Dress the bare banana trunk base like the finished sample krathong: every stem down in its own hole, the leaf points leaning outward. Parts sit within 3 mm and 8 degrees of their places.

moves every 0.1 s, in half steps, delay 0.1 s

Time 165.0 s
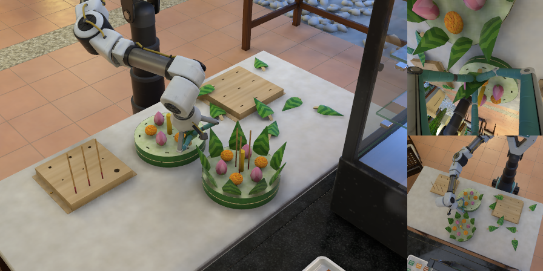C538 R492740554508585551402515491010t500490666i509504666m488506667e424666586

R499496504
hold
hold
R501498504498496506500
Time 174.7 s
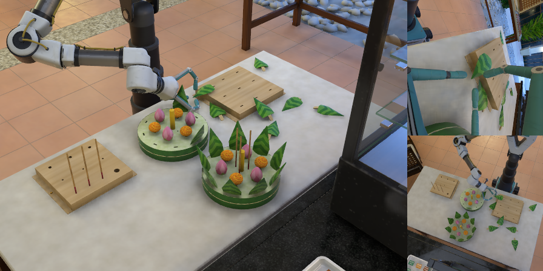C538 R496756634563558552577448464040t500474667i523513668m476514667e364689610

R540528567520500502500
R532526558m503491500
R522526544m503491500
hold
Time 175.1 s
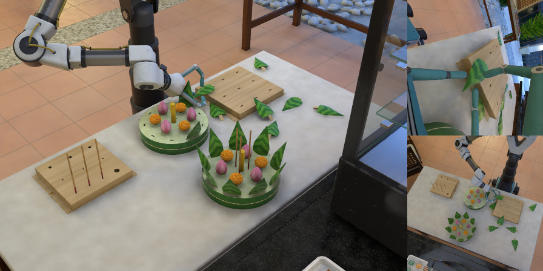C538 R502756640564557552577448463041t500474667i523513668m476514668e368694612

Rm504491499
R504524528m505491499
hold
hold
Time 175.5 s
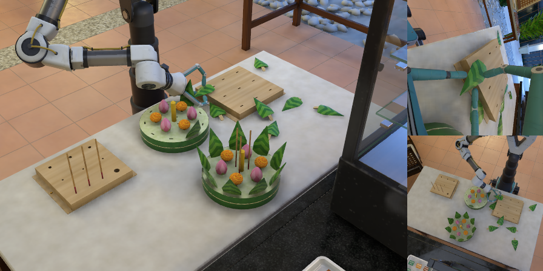C538 R503757641564557551577448463041t500474667i523513668m476514668e368694612

Rm505491499
hold
Rm506491498
hold
Rt500503500i497498500m502496499
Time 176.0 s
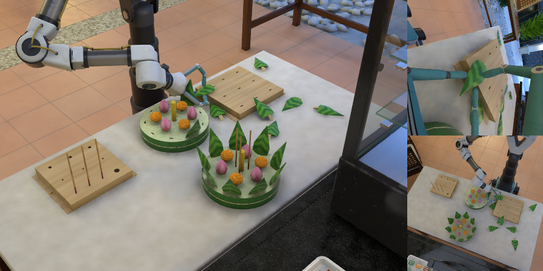C538 R503757641564557552577448463039t500474667i523513668m478513667e368694612

Rt500509500i492495500m500499500
Rt500512500i490494500m499499500
Rt500507500i494496500m499498500
Rt500498499i500500499m503494499
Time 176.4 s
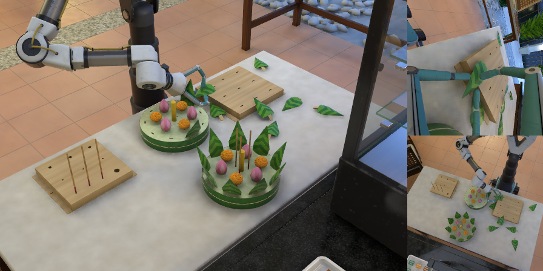C538 R502757641564557552577448463027t500485667i514508668m476518667e368694612

Rt500497498i501501498m506492498
Rm505492498
hold
hold
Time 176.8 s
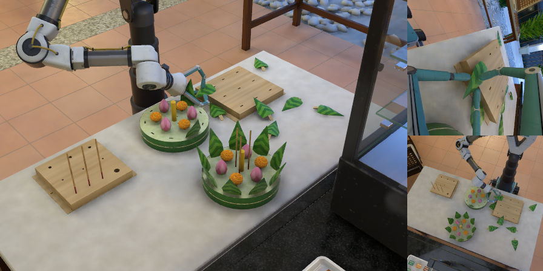C538 R503757641564557552577448463028t500482665i515508666m479517665e369694612

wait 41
R502518521
R502510521
R502502521
R502492520e502496494
R502486520
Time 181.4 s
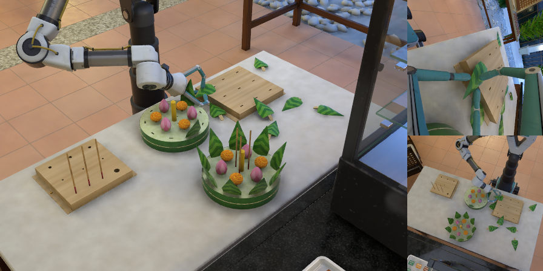C538 R502756642563556553577449462028t500482665i515508666m478516665e369694612

R503480518
R502476513
R503472509
R503468505t500502500i498499500m504498500
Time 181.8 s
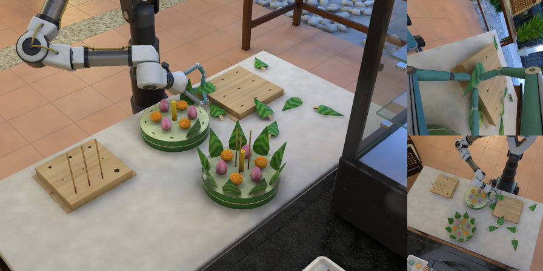C538 R503753643562554557578451460026t500482665i515508666m479512665e369693610

R503460503500498500500m504498500
R504454499493492502500t500503500i497498499
R509448505478476504500i498499500m502499500
R516448509461456505500t500502502i498499502m502499502
